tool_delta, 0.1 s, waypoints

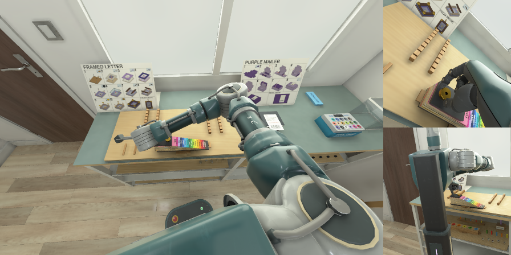R -179 570 312, 0 100 0, -6 0 100, 4, tips 3 33 125, 26 58 125, 7 45 69, -10 42 62, -21 40 56. Base. Head -18 56. Camera 1467, 0 83 56, 100 0 0

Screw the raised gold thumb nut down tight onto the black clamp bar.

R500500500500499501496t514510496i492493496m500500499r500500500l500500500 B499500500 E503500
